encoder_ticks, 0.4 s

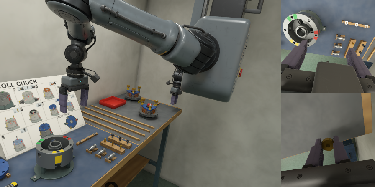R joints 79 93 -106 100 -62 -4 -76, 305 -577 923, 1 0 -100, -15 -99 0, 26. L joints 116 51 -124 113 -72 10 149, 447 293 1074, 0 0 -100, 0 -100 0, 94. Torso joints 588. Base. Camera -107 831 1376, 43 -86 -28, -87 -48 14
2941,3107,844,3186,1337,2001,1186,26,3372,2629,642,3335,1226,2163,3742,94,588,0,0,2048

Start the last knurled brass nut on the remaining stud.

2960,3097,917,3301,1234,1977,997,18,3372,2628,643,3335,1226,2163,3742,94,588,0,0,2048
